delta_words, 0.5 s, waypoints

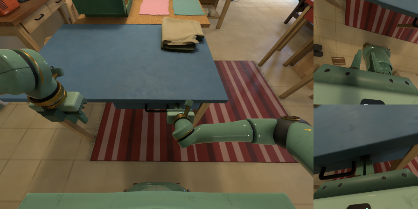R 98 512 324, -1 48 88, 100 1 0, 4. L -258 369 178, 0 100 0, 100 0 0, 24. Base. Head 0 57. Camera 1230, 0 84 54, 100 0 0

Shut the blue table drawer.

R right 9 up 19 near 41 tipnear 12 open 76 L away 2 tipaway 0 open 56 B500500500
